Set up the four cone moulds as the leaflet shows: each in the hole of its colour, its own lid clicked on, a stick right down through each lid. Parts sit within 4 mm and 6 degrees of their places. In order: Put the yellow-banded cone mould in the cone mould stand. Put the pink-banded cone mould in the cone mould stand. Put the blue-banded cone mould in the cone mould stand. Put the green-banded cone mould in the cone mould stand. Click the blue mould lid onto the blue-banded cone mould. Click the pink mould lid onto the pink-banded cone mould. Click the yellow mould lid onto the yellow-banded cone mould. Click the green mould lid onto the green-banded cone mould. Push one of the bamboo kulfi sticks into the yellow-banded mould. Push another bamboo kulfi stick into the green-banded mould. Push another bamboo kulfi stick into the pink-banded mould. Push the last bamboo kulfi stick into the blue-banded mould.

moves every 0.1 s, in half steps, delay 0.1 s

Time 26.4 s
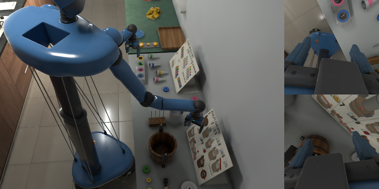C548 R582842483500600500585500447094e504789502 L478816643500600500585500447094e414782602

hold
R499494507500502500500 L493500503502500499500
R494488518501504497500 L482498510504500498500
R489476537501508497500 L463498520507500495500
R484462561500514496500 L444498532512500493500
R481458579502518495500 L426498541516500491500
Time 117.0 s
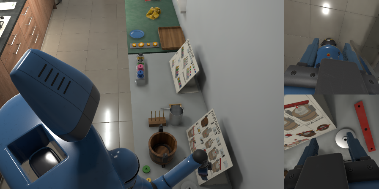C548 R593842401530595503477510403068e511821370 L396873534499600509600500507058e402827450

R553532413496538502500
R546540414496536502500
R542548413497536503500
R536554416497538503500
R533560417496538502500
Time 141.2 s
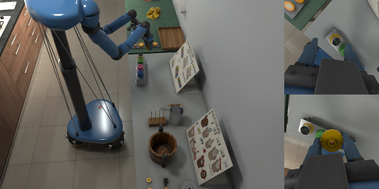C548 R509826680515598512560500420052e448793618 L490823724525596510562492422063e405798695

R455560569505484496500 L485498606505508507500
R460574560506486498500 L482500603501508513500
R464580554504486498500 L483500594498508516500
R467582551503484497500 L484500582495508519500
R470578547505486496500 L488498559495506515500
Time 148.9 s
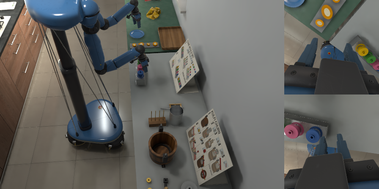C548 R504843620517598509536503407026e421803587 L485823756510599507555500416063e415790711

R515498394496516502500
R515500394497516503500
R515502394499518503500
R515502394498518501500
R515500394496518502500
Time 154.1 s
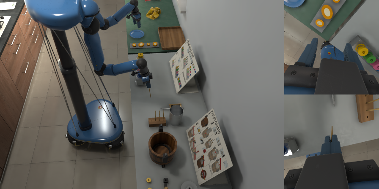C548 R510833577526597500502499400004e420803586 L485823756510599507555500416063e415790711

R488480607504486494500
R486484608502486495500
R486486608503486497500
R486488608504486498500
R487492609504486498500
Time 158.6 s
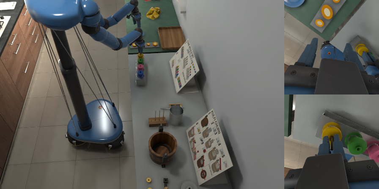C548 R493861703509600505557499417025e447784634 L485823756510599507555500416063e415790711

hold
hold
hold
R497486499
R499468498
R501446493
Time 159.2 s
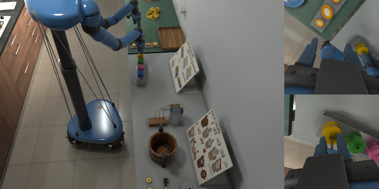C548 R493858703509599505557499418026e447785633 L485823756510599507555500416063e415790711

R504430479502502499500
R509446444
R515472411499504498500
R517488395499506498500
R518494393
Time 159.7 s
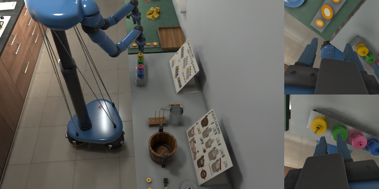C548 R496846686510599506554500416026e442794619 L485823756510599507555500416063e415790711

R518496393500504500500
R519496395501506497500
R519496395
R519494395499504498500
R519494395499506498500
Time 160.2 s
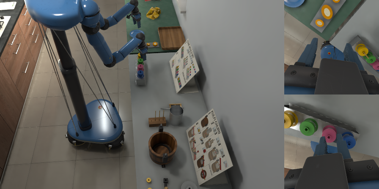C548 R501844657512599507551500414026e435801601 L485823756510599507555500416063e415790711

R518496393499506498500
R516498394499504498500
R517498395499504498500
R519498395499504498500
R519498395501504497500
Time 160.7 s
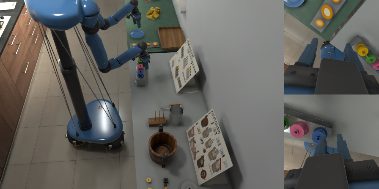C548 R506843628514599507547500412026e427803590 L485823756510599507555500416063e415790711

R519500395501506497500
R519500395499506498500
R519500395499504498500
R519500395499504498500
R519500395499506498500
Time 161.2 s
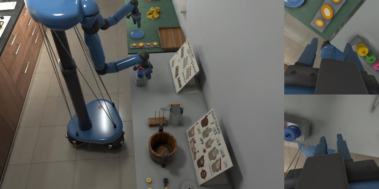C548 R511843599516598508543500410026e424803587 L485823756510599507555500416063e415790711

R519502395499506498500
R520502392499504498500
R520500392499504498500
R521500394499506498500
R519502395499506498500
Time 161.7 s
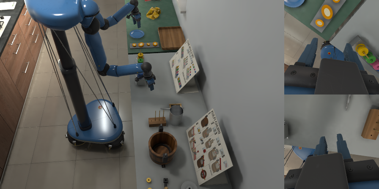C548 R516843569518598508539500408026e429803583 L485823756510599507555500416063e415790711

R520500392501504497500
R520498392501504497500
R519500395499506498500
R520502396499506498500
R518506404499504498500
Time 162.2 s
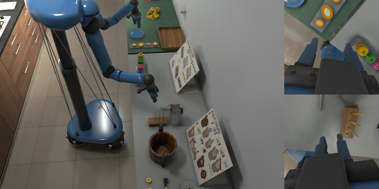C548 R521843540520598508535501406026e440800574 L485823756510599507555500416063e415790711

R515512416499504498500
R509520449
R502524480
R500516496
hold
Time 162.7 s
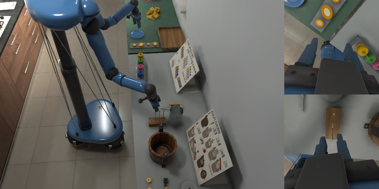C548 R523848528521597508533501406026e444798568 L485823756510599507555500416063e415790711

hold
hold
R499512503499502498500
R500526504
R500540504
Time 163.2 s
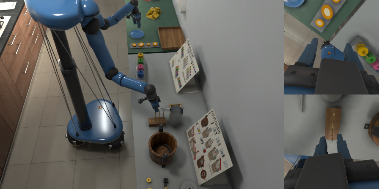C548 R523851529522597507532500405026e444798569 L485823756510599507555500416063e415790711

R499550503
R498544501
R500530500
R500516500
hold
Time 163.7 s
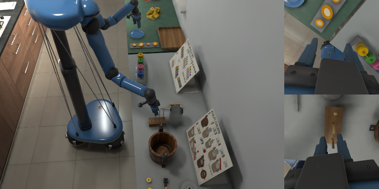C548 R523861529522597507532500405026e444798569 L485823756510599507555500416063e415790711

hold
R500498500498500501474
hold
hold
hold
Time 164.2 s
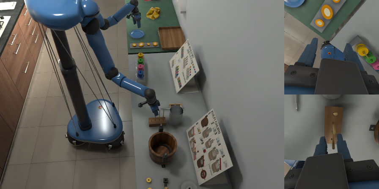C548 R523861529521597507532499405016e444798569 L485823756510599507555500416063e415790711

hold
hold
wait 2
R498488501
R497472499
R497446499
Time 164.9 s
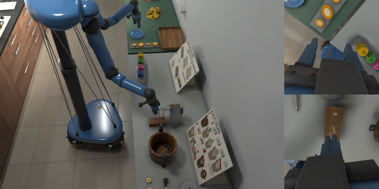C548 R523859529521597507532499405004e443798569 L485823756510599507555500416063e415790711

R496428506
R491432536500494500500
R485446569500488500500
R482458588500486500500
R482468596501486502500
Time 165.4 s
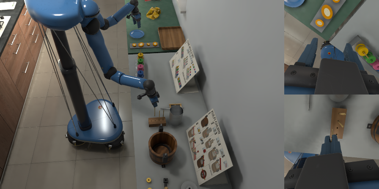C548 R520843539521597507537498407004e438800575 L485823756510599507555500416063e415790711

R481472599503486501500
R481472599503484501500
R481474599501484502500
R481474601501486502500
R481474601503486501500
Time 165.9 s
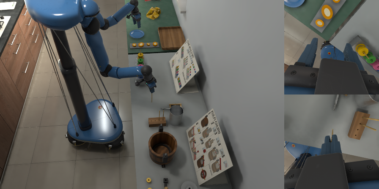C548 R515835566519598509550499413004e431803583 L485823756510599507555500416063e415790711

R481476601501484502500
R479480602501484502500
R479484602502484499500
R481488601502484499500
R479490602501484502500
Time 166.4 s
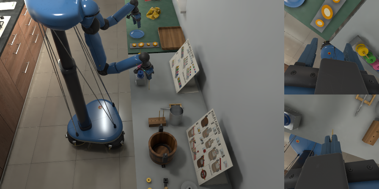C548 R510829593518598512561498421004e426803586 L485823756510599507555500416063e415790711

R480494604501484502500
R482496603501486502500
R480498604501486502500
R480500604503484501500
R480502604503484501500
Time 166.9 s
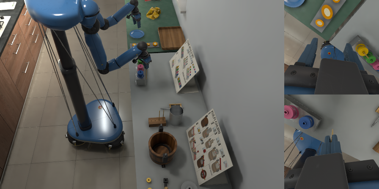C548 R505828621515598513572499430004e428803590 L485823756510599507555500416063e415790711

R480502604501484502500
R480502604500484500500
R480500604502486499500
R480502604501486502500
R480502604501484502500
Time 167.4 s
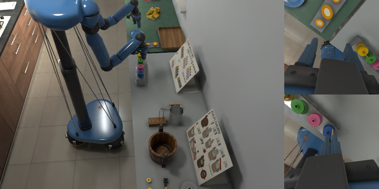C548 R500828649512598515581499441004e434801599 L485823756510599507555500416063e415790711

R480502604501484502500
R479502602501484502500
R481502595503486501500
R483502583502488499500
R488500559500490500500
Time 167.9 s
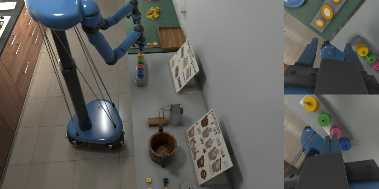C548 R495829677509598516588500453004e440797612 L485823756510599507555500416063e415790711

R493498535
R496500517
hold
hold
hold
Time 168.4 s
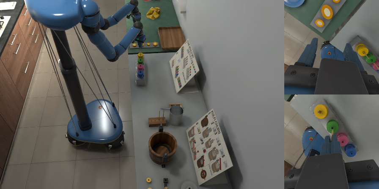C548 R494829684508598517590500456004e441796615 L485823756510599507555500416063e415790711

R499508503502498499500
R499516503
R498522501
R500524500
R500528500
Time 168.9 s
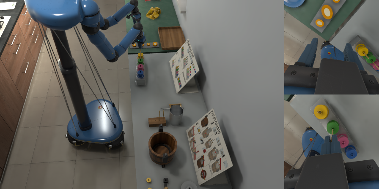C548 R493833684508598517590500457004e440796614 L485823756510599507555500416063e415790711

R500532500
R500546500
R500562500
R499570498
R499570498
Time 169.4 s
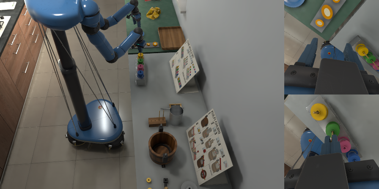C548 R494846684508598517590500457004e439797612 L485823756510599507555500416063e415790711

R500558500
R500546500
R500534500
R498522501500500500522
R498510501
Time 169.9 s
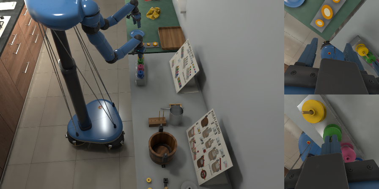C548 R494860684508598517590500457004e439797612 L485823756510599507555500416063e415790711

hold
hold
hold
hold
hold
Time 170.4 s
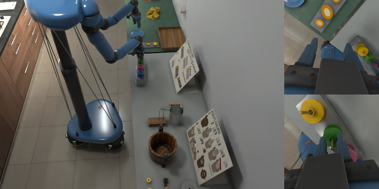C548 R493861684508598517590500457026e439797612 L485823756510599507555500416063e415790711

hold
R500486500
R501472497
R501448493
R504432483500502500500
R512446452500506500500
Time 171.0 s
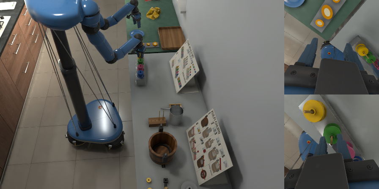C548 R494852683508598518590500456026e438798610 L485823756510599507555500416063e415790711

R520470418500512500500
R522486402500514500500
R523492399500514500500
R525494399500514500500
R525494399500514500500
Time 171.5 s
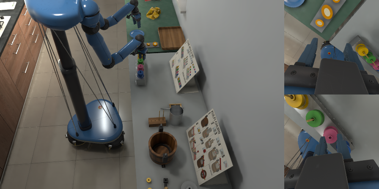C548 R499845660511598517584500446026e432802598 L485823756510599507555500416063e415790711

R524496401499514498500
R523496399497516499500
R523496399498516501500
R525496399500514500500
R525496399499514498500
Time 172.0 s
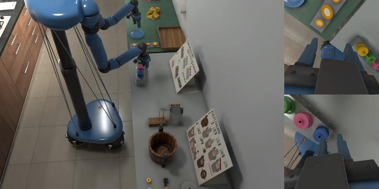C548 R506844632513598516576500435026e427803590 L485823756510599507555500416063e415790711

R525496399499514498500
R525500399500514500500
R525500399500514500500
R525500399497516499500
R525500399497516499500
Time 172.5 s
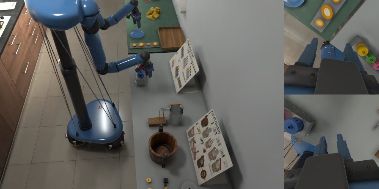C548 R512843604515598515567501426026e426803587 L485823756510599507555500416063e415790711

R526500400499514498500
R525500399500514500500
R525500399500514500500
R527500398499516498500
R527500398497516499500
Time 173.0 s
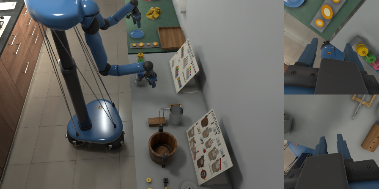C548 R519843576518598513556501417026e432802583 L485823756510599507555500416063e415790711

R525500399498514501500
R525500399500514500500
R525500399499516498500
R525500399497516499500
R524500401498516501500
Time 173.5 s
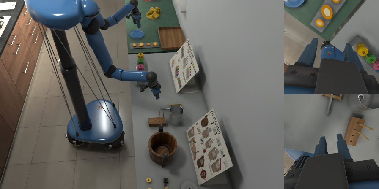C548 R526843548520597510543501410026e443799574 L485823756510599507555500416063e415790711

R523506408500514500500
R518514423499512498500
R509520455499508498500
R504522483500506500500
R501514497
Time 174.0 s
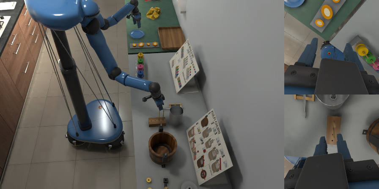C548 R530847529521597508533501406026e450795566 L485823756510599507555500416063e415790711

R500504500497500499500
hold
hold
R499512503
R499526503
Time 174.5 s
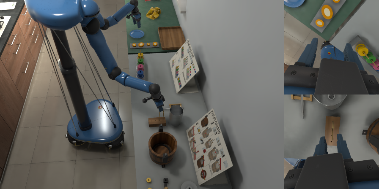C548 R530848529522597507533500405026e449796567 L485823756510599507555500416063e415790711

R499540503
R499548503
R499544503
R498532501
R498516501
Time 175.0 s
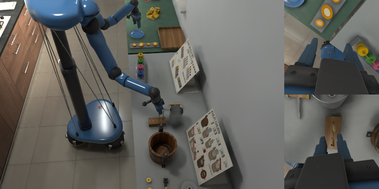C548 R530860530521597507533500406026e449796567 L485823756510599507555500416063e415790711

hold
hold
R500498500500500500474
hold
hold
hold
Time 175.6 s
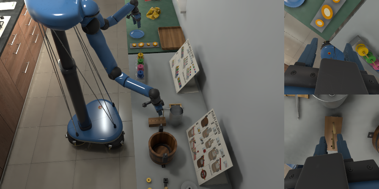C548 R530861530521597507533500406022e449796567 L485823756510599507555500416063e415790711

hold
hold
hold
hold
R499488498
R497470499
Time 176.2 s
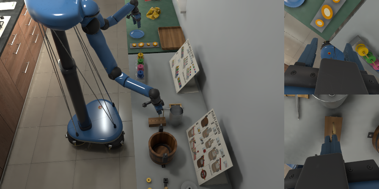C548 R530860529522597507533500406004e449796567 L485823756510599507555500416063e415790711

R496444502
R495426509
R487428538501496502500
R479444569501492502500
R474458589501490502500
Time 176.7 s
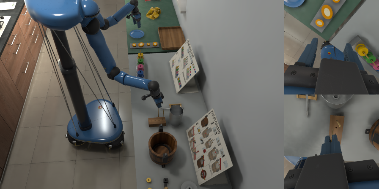C548 R527843537521597508535500406004e445798571 L485823756510599507555500416063e415790711

R475464597501488502500
R474468600500488500500
R473470598500488500500
R473470598501488502500
R474470600503488501500
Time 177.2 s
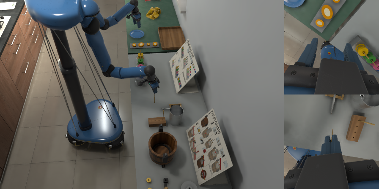C548 R520834564520598509545499411004e436802581 L485823756510599507555500416063e415790711

R472474600503488501500
R472478600501488502500
R471482603501488502500
R472488605501488502500
R474492604501488502500
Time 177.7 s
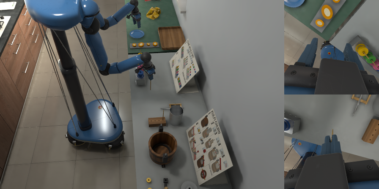C548 R513828592518598511554499416004e429803586 L485823756510599507555500416063e415790711

R471496603501488502500
R471500603503488501500
R472500605502488499500
R472500605500488500500
R472502605501488502500
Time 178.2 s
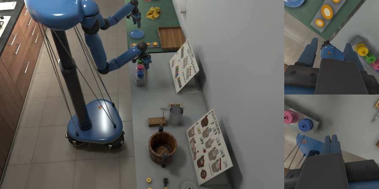C548 R505828620516598512563499423004e427803589 L485823756510599507555500416063e415790711

R474502604503488501500
R474502604503488501500
R471504603501488502500
R471504603501488502500
R473502598501488502500
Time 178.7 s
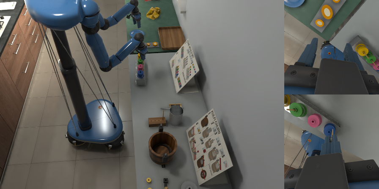C548 R498828648513598513571500430004e431802596 L485823756510599507555500416063e415790711

R476502588500490500500
R483502563502492499500
R490500539
R494500518501498502500
hold
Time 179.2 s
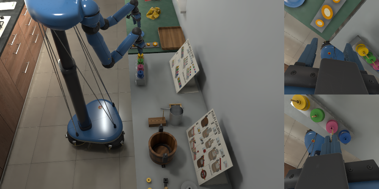C548 R494829663512598514575500434004e434801602 L485823756510599507555500416063e415790711

hold
hold
R501508502502500499500
R499516503
R498522501
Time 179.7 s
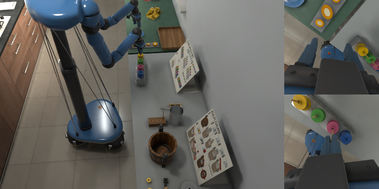C548 R494831664512598515575501434004e434801602 L485823756510599507555500416063e415790711

R500524500
R500528500501500497500
R500534500
R500548500
R500562500
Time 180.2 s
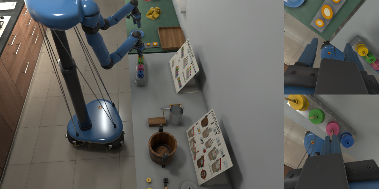C548 R494840664513598515575500434004e431801600 L485823756510599507555500416063e415790711

R500568500
R499568498
R499560498
R500546500
R500532500
